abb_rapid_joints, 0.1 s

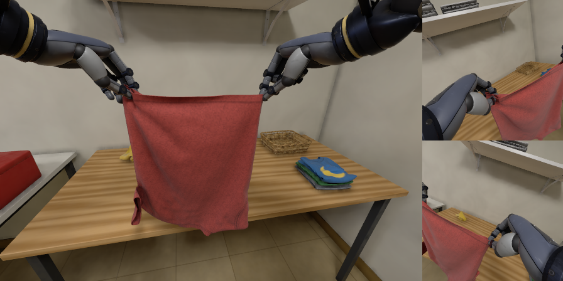R joints 119 51 -64 107 88 -78 59, 489 -133 482, 29 42 -86, 92 13 37, 0, tips 13 45 122, 17 53 124, 6 45 63, -10 43 56, -22 41 51. L joints 118 51 -63 107 88 -79 59, 488 138 481, 29 -42 -86, -92 13 -38, 0, tips 15 -52 119, 24 -57 125, 3 -58 125, -13 -52 122, -28 -54 110. Torso joints 591. Base. Head -3 24. Camera 143 -5 537, 91 -5 -41, -5 -100 0
T_ROB_R: MoveAbsJ [119.3,50.6,-64.0,106.5,88.4,-78.0,59.4], vmax, fine, tool0;
T_ROB_R: g_MoveTo 0.0;
T_ROB_R: Set_thumb [13.0,45.2,121.7];
T_ROB_R: Set_index [17.1,52.8,124.2];
T_ROB_R: Set_middle [6.5,45.2,62.8];
T_ROB_R: Set_ring [-10.1,43.3,55.9];
T_ROB_R: Set_little [-21.6,41.4,50.9];
T_ROB_L: MoveAbsJ [118.4,51.0,-62.7,106.9,87.8,-78.7,58.9], vmax, fine, tool0;
T_ROB_L: g_MoveTo 0.0;
T_ROB_L: Set_thumb [14.5,-52.1,119.0];
T_ROB_L: Set_index [24.1,-57.0,125.3];
T_ROB_L: Set_middle [3.4,-58.1,125.3];
T_ROB_L: Set_ring [-12.7,-51.9,121.8];
T_ROB_L: Set_little [-28.0,-54.3,109.6];
Set_torso [590.8];
Set_base [0.0,0.0,0.0];
Set_head [-3.0,24.1];

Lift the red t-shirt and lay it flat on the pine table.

T_ROB_R: MoveAbsJ [119.4,50.6,-63.9,106.6,88.4,-78.0,59.4], vmax, fine, tool0;
T_ROB_R: Set_thumb [20.6,76.5,103.3];
T_ROB_R: Set_index [23.9,18.9,102.0];
T_ROB_R: Set_middle [6.4,45.3,62.8];
T_ROB_R: Set_ring [-10.3,43.6,55.6];
T_ROB_R: Set_little [-20.8,40.6,51.4];
T_ROB_L: MoveAbsJ [118.4,51.0,-62.7,106.9,87.8,-78.8,58.9], vmax, fine, tool0;
T_ROB_L: Set_thumb [19.7,-75.7,104.0];
T_ROB_L: Set_index [19.8,-36.6,115.0];
T_ROB_L: Set_middle [4.6,-46.3,119.4];
T_ROB_L: Set_ring [-12.7,-51.8,121.8];
Set_head [-3.0,24.2];
